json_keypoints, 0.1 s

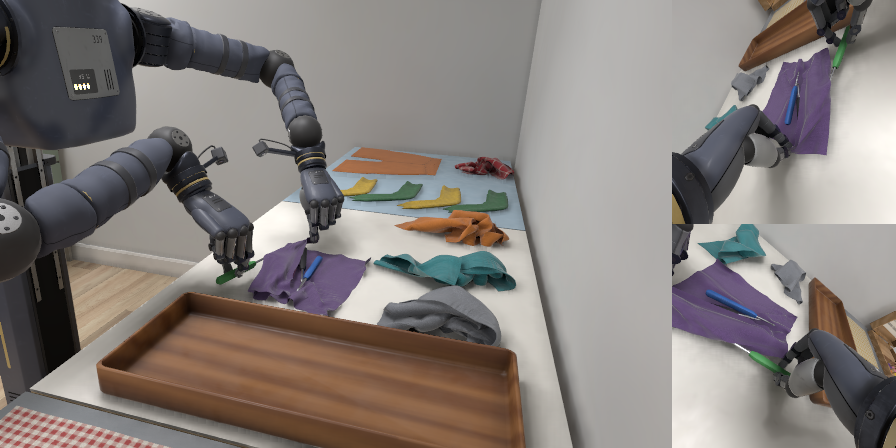R 414 -62 40, 2 -1 -100, 98 -19 2, 0, tips 16 36 123, 16 58 124, 7 45 63, -10 42 56, -22 42 51. L 488 149 31, 2 -3 -100, -62 79 -4, 0, tips 10 -42 124, 17 -49 125, 7 -45 63, -10 -43 56, -22 -42 51. Base. Camera 781 -744 401, -25 91 -34, 96 28 4
{"right": {"points": [411.8, -60.8, 160.1, 404.6, -59.6, 39.9, 424.3, -63.4, 40.3], "thumb": [15.8, 36.4, 123.4], "index": [15.9, 58.2, 124.2], "middle": [6.8, 44.7, 62.9], "ring": [-10.3, 42.0, 56.3], "little": [-21.8, 41.8, 50.9]}, "left": {"points": [485.3, 151.8, 151.0, 482.1, 156.6, 30.7, 494.4, 140.9, 31.4], "thumb": [9.9, -41.6, 124.1], "index": [17.4, -48.8, 124.9], "middle": [6.6, -45.0, 62.5], "ring": [-10.1, -42.9, 55.7], "little": [-21.9, -41.9, 50.9]}, "base": [0.0, 0.0, 0.000]}

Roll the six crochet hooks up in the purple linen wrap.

{"right": {"points": [410.4, -64.5, 158.9, 403.3, -63.3, 38.7, 422.9, -67.3, 39.2], "thumb": [16.3, 47.1, 120.3], "index": [17.6, 47.1, 120.2], "middle": [6.7, 44.7, 62.8], "ring": [-10.6, 42.3, 56.2], "little": [-21.4, 41.8, 50.7]}, "left": {"points": [485.1, 151.7, 151.1, 481.9, 156.5, 30.9, 494.2, 140.8, 31.6], "thumb": [15.9, -57.0, 118.9], "index": [20.0, -32.8, 117.8], "middle": [6.6, -45.1, 62.5], "ring": [-10.6, -42.3, 56.1], "little": [-21.4, -41.6, 51.4]}}
